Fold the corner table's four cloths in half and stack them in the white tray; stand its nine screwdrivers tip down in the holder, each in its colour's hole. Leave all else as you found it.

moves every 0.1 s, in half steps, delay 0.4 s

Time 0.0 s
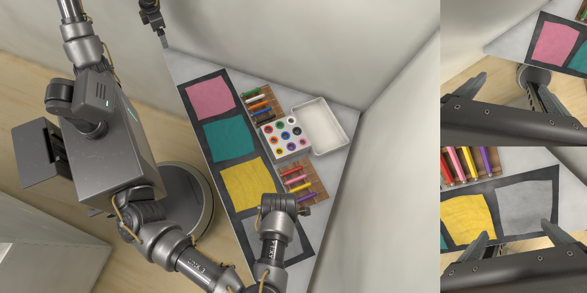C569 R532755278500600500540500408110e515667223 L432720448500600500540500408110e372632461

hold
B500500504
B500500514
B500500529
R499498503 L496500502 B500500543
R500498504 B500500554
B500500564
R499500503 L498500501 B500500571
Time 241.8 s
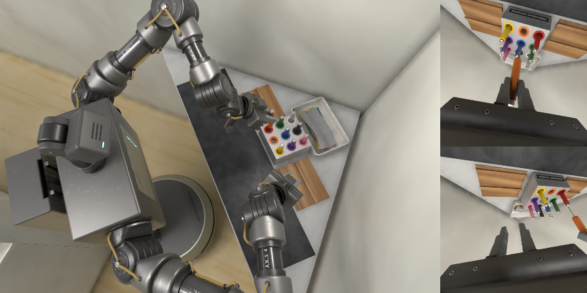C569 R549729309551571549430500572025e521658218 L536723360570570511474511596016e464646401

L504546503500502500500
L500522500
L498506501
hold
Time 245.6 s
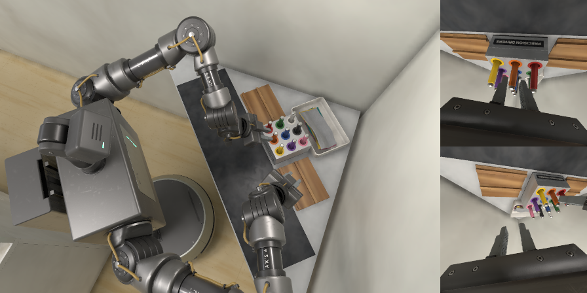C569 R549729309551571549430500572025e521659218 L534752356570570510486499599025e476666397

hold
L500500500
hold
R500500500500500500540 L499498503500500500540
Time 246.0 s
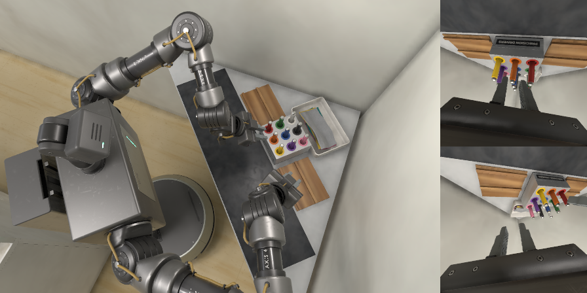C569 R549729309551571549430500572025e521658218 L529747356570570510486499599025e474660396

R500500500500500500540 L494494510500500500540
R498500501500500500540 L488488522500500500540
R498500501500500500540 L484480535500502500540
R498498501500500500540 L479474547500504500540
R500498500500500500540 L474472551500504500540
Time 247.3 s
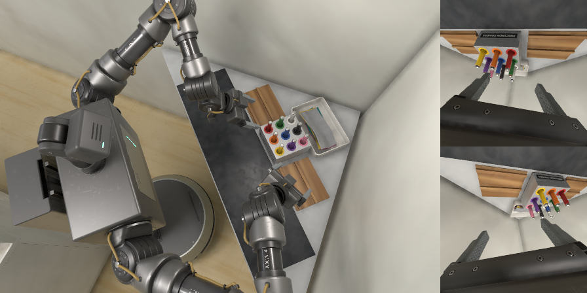C569 R549729309550571549430500572110e521659217 L521738373571570508490499599102e460653416

L477474547500502500500
L480478539499502503500
L486484530
L493492517500502500500
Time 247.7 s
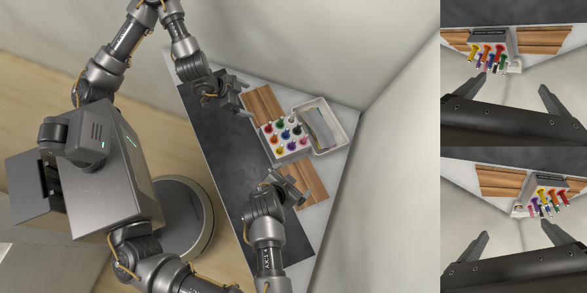C569 R549729309550571549430500572110e521659217 L516732384571570506492499600110e448651429

L498498505
hold
hold
hold
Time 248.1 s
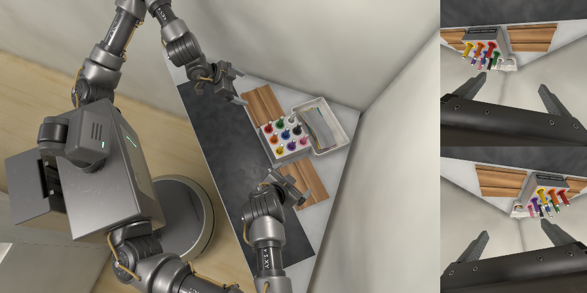C569 R549729310550571549430500572110e521659217 L511727392570571505494500600110e437652439

hold
hold
hold
hold
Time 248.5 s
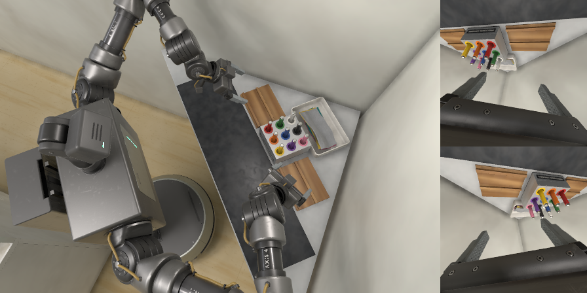C569 R549729309550571549430500572110e521659217 L511727393571571504494499600110e436652440

hold
hold
hold
hold
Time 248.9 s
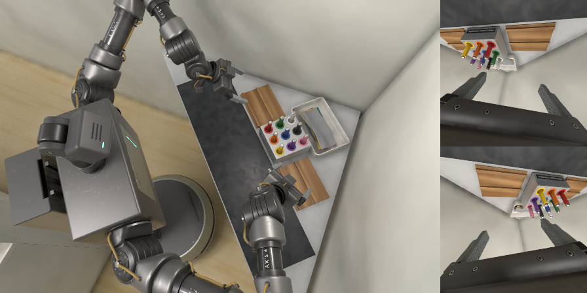C569 R549729309550571549430500572110e521659217 L511727393571571504494499600110e436652440

hold
hold
hold
hold
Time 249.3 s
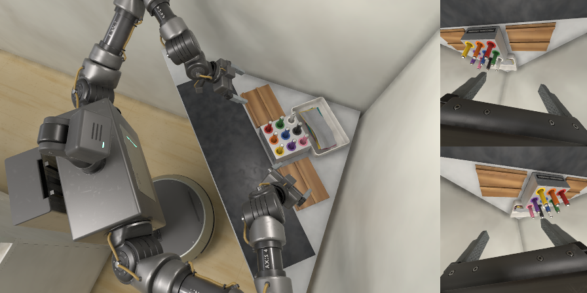C569 R549729309550571549430500572110e521659217 L511727393571571504494499600110e436652440

done
